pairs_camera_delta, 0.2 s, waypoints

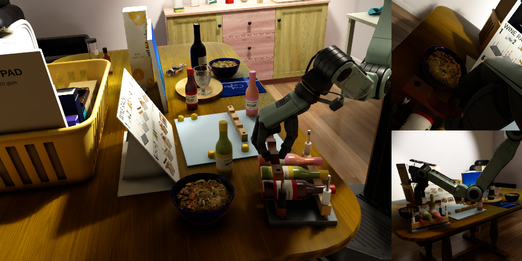R 207 59 929, 5 88 48, -100 1 8, 17, tips 20 39 149, 31 75 150, 8 75 150, -14 51 67. Base. Camera 666, -6 -88 -47

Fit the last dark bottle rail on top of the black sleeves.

position x=+13 y=+7 z=+6 rotation rx=+0.3 ry=-0.5 rz=+0.2 grip=-14 thumb thumb_x=+2 thumb_y=+19 thumb_z=-6 index index_x=-2 index_y=-10 index_z=-3 middle middle_x=-1 middle_y=-10 middle_z=-4 ring ring_x=+0 ring_y=-1 ring_z=+1 | base forward=+0 left=+0 turn_left=+0.0
